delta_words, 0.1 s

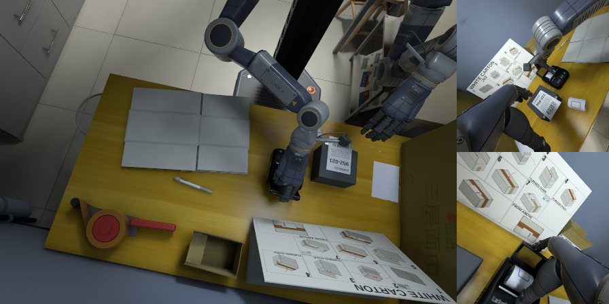R 240 821 165, -2 100 -6, -24 -6 -97, 96, tips 15 -12 123, 24 104 125, 7 106 126, -10 40 66, -21 39 60. L 460 682 320, 0 100 0, 60 0 80, 96, tips 15 12 123, 21 -106 124, 4 -106 125, -13 -107 122, -28 -104 102. Base. Camera 1645, 7 95 29, 100 -7 0

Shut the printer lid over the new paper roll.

R right 1 down 3 away 8 tipnear 2 tipleft 1t500504501i500498500m500498500r500500500l500500500 L right 0 B500500500
